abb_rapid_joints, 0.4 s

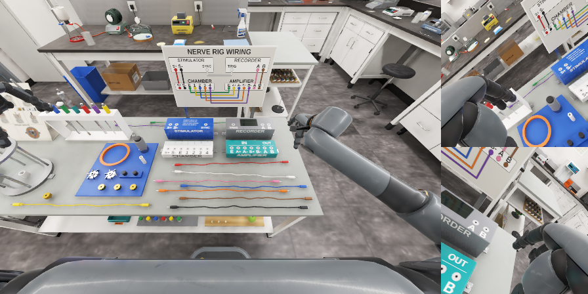R joints 10 64 -23 122 27 -67 55, 565 -312 188, 10 -4 -99, 99 -13 11, 71, tips 17 -13 122, 29 105 123, 6 44 75, -13 41 67. L joints -15 66 54 131 81 -98 18, 393 461 414, 0 0 -100, -100 0 0, 96, tips 17 13 122, 29 -106 123, 6 -107 125, -13 -40 67. Torso joints 714. Base. Head 0 52. Camera 125 0 662, 62 0 -79, 0 -100 0
T_ROB_R: MoveAbsJ [9.9,64.3,-23.1,122.1,27.2,-66.9,54.9], vmax, fine, tool0;
T_ROB_R: g_MoveTo 70.7;
T_ROB_R: Set_thumb [16.9,-12.9,121.9];
T_ROB_R: Set_index [29.0,105.0,123.5];
T_ROB_R: Set_middle [5.6,43.6,75.3];
T_ROB_R: Set_ring [-13.1,40.5,67.1];
T_ROB_L: MoveAbsJ [-15.4,65.7,53.7,131.1,81.5,-98.2,17.9], vmax, fine, tool0;
T_ROB_L: g_MoveTo 96.0;
T_ROB_L: Set_thumb [16.8,13.0,121.8];
T_ROB_L: Set_index [29.1,-106.0,123.5];
T_ROB_L: Set_middle [5.6,-107.0,124.6];
T_ROB_L: Set_ring [-13.1,-40.0,67.2];
Set_torso [714.4];
Set_base [0.0,0.0,0.0];
Set_head [0.0,51.9];

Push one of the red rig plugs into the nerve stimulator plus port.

T_ROB_R: MoveAbsJ [7.5,65.3,-21.9,122.1,30.3,-71.9,60.4], vmax, fine, tool0;
T_ROB_R: g_MoveTo 71.0;
T_ROB_R: Set_thumb [16.8,-12.7,121.9];
T_ROB_R: Set_index [29.1,105.0,123.5];
T_ROB_R: Set_middle [5.6,43.6,75.2];
T_ROB_R: Set_ring [-13.0,41.1,67.0];
T_ROB_L: MoveAbsJ [-15.5,65.5,53.6,131.2,81.3,-98.0,17.8], vmax, fine, tool0;
T_ROB_L: Set_thumb [16.9,12.7,121.9];
T_ROB_L: Set_ring [-13.0,-40.0,67.1];
Set_torso [715.6];
Set_base [0.2,0.0,0.0];
